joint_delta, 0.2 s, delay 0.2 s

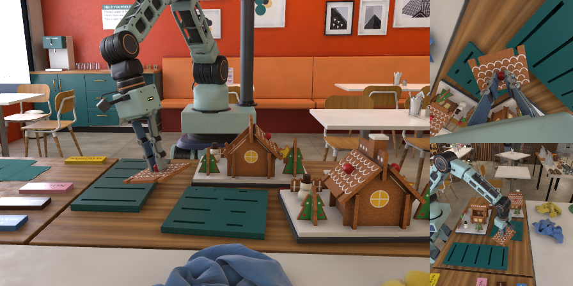R joints 19 40 2 86 16 59 7, 569 -100 116, 2 26 -96, -55 -80 -23, 18. Torso joints 352. Base. Camera 1453 90 382, -97 -5 -24, -5 100 -1

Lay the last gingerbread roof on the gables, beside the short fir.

R513414504627587511596482 B500500500
